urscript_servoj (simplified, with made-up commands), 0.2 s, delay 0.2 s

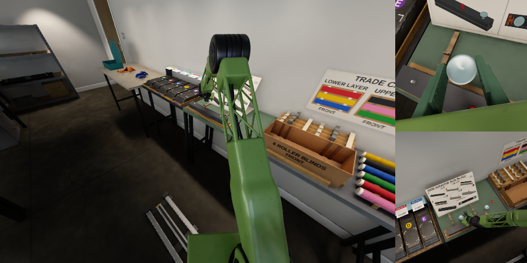R joints -7 45 88 93 -17 103, 1114 49 1026, 72 -22 -66, -29 -96 0, 44. Torso joints 626. Base. Camera 25 191 1558, 77 -3 -63, -4 -100 0
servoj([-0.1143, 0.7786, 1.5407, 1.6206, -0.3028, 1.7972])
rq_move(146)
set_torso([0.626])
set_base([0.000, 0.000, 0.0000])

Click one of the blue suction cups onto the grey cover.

servoj([-0.1895, 0.8319, 1.4068, 1.8809, -0.3158, 1.5202])
rq_move(170)
set_base([0.000, 0.000, -0.0001])
